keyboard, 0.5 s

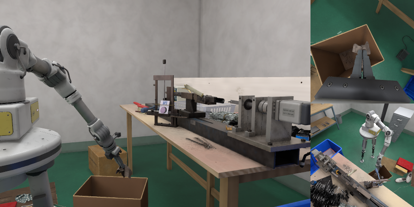R -181 462 1167, 31 84 44, 82 0 -57, 3. Camera 1023, 0 11 99, 100 1 0

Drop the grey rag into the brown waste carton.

> a6 f36 w28 q3 x2
